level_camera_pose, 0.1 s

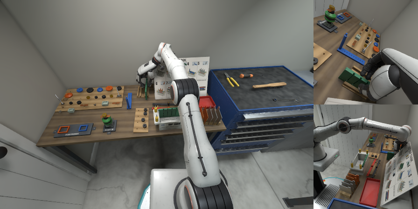R -83 613 745, 0 100 -1, -100 0 1, 23, tips 22 44 176, 34 88 178, 9 89 178, -14 57 94, -30 55 84. Base. Camera 710, 0 75 66, 100 0 0
R479653436500600499400500501023t500500500i500500500m500500500r500500500l500500500 B500500500

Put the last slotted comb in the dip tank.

R479653436500600499400500501024
